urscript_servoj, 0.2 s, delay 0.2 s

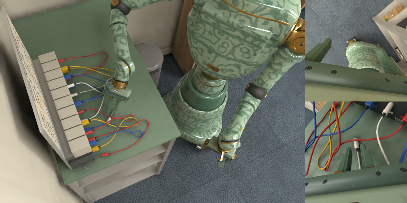R joints 31 55 -52 103 36 -51 60, 532 -298 881, 70 11 -71, 16 -99 1, 21. L joints 17 -4 -3 90 42 -128 49, 431 197 790, 0 0 -100, 0 -100 0, 110. Torso joints 383. Base. Camera 934 40 2041, -42 -16 -89, -50 87 8
servoj([0.5483, 0.9536, -0.9029, 1.8064, 0.6349, -0.8980, 1.0454]) # right
rq_move(206) # right
servoj([0.2959, -0.0732, -0.0606, 1.5714, 0.7392, -2.2367, 0.8614]) # left
rq_move(0) # left
set_torso([0.383])
set_base([0.000, 0.000, 0.0000])

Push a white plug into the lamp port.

servoj([0.5702, 0.8652, -0.9168, 1.6679, 0.5931, -0.8313, 0.9981]) # right
set_base([0.000, 0.000, 0.0002])
